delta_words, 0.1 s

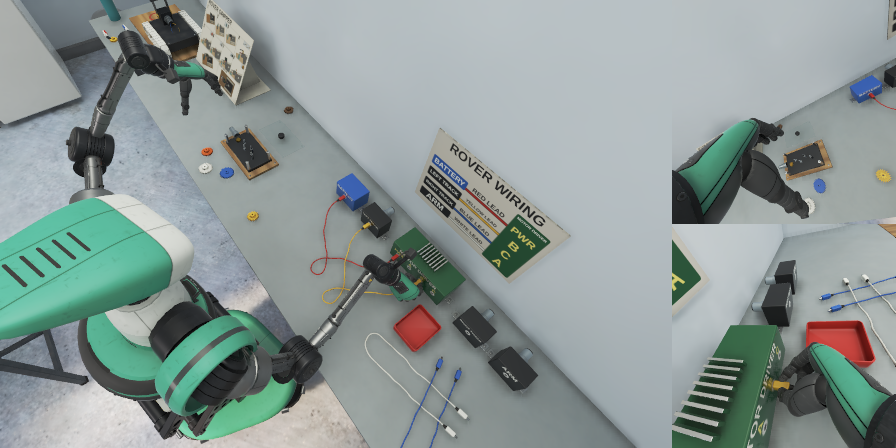R 299 1061 412, 48 72 50, 49 25 -83, 0, tips 10 40 122, 15 60 126, 7 45 63, -10 43 56, -22 42 51. L -363 676 804, 0 100 0, -66 0 -75, 96, tips 15 12 123, 21 -106 124, 4 -106 125, -13 -107 122, -28 -104 102. Base. Camera 1911, 3 86 51, 100 -3 0

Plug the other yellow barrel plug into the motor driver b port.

R right 2 down 1 away 7 ccw 1t510530485i508464480m500500500r500500500l501499501 L right 1 down 1 away 2 tipaway 0 B500500500
